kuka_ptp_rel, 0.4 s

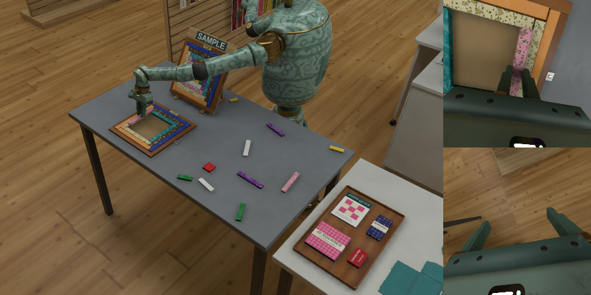R joints 60 -5 56 100 96 129 91, 492 -516 154, 33 -19 -93, -43 -90 3, 110. L joints 81 43 -84 38 100 -87 -82, 591 534 57, 6 21 -98, 97 -26 0, 20. Torso joints 334. Base. Camera -474 1837 1313, 32 -67 -67, -90 -44 0

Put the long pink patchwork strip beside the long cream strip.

R: PTP_REL {A1 0.00, A2 0.00, A3 0.02, A4 0.06, A5 -0.03, A6 0.05, A7 -0.08}
L: PTP_REL {A1 -1.66, A2 -2.33, A3 0.55, A4 -4.68, A5 -0.77, A6 2.70, A7 -3.14}
L: GRIP(11.3)
